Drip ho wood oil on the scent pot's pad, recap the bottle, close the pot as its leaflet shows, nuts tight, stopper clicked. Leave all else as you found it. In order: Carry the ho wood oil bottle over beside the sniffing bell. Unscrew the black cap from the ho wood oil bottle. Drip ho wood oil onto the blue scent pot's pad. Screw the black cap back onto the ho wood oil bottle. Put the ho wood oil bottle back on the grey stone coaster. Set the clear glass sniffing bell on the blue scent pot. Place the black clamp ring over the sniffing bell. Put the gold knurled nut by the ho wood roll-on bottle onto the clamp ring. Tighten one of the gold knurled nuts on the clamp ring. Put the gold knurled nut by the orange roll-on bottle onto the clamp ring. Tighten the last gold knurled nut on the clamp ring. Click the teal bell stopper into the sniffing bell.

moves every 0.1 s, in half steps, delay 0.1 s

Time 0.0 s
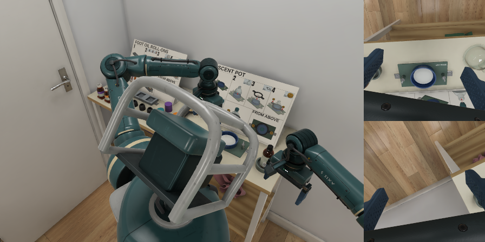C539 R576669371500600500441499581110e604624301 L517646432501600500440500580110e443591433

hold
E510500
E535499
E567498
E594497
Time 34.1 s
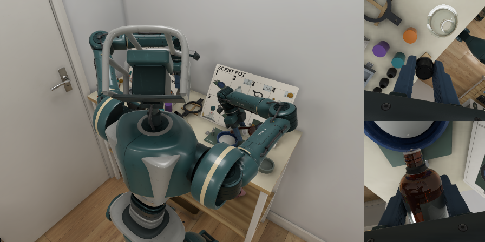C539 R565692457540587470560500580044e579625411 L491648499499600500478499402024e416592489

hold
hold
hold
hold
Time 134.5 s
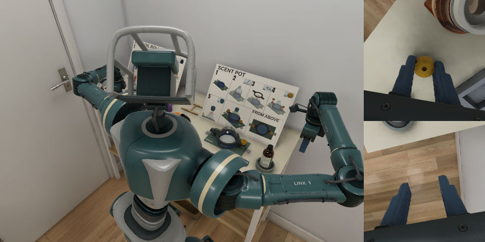C539 R614670419500600500560500580040e602630346 L405703555501600500509500600025e387636483

L585442452498452500500
L600458445498448500500
L606470442498448498500
L610478438498446498500
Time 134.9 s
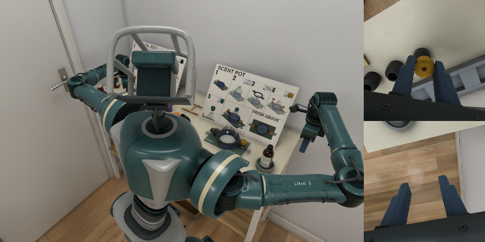C539 R614670419500600500560500580040e602630346 L423691545500600501474499597025e384635479

L612482438496444500500
L612486438496444500500
L614490438498446498500
L614492436498446498500
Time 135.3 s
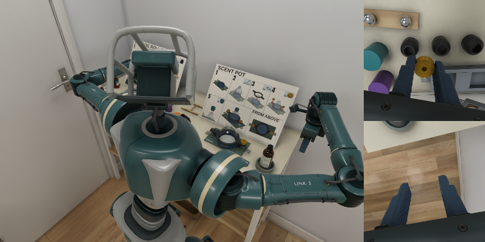C539 R614670419500600500560500580040e602630346 L447687531500600501437500577025e386635482

L610492438496446500500e547488543
L610494438496446500500
L610496438498446500500
L610498438500446500500
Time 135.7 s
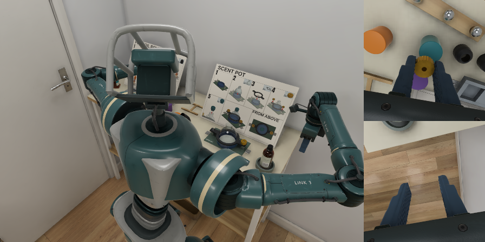C539 R614670419500600500560500580040e602629346 L471686517500600500411500545025e397632491

Re498500500 L610498438498446500500e585468544
L610498438498444500500
L606494442500444500500
L608498440498446500500
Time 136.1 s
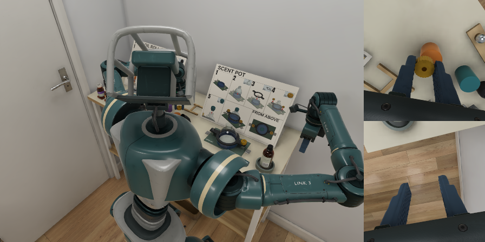C539 R614670419500600500560500580040e602630346 L495685502499600500400499505025e416628500

L608498442500446500500e612484520
L608500440500446500500e615482510
L608500440500446500500e618484500
L602500445500448500500
